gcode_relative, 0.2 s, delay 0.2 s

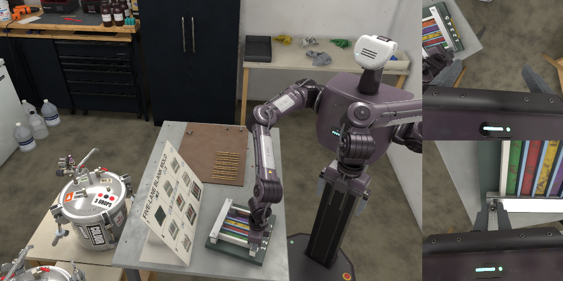R 600 -84 86, 0 0 -100, -90 -43 0, 14. L 511 124 404, 0 0 -100, 0 100 0, 110. Base. Camera 1259 277 1162, -59 -51 -62, -65 76 -1

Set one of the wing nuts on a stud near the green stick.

T1 G91 G1 X-0.1 Y0.1 Z-0.5 A-0.1 B0.0 C-25.1 S0.3
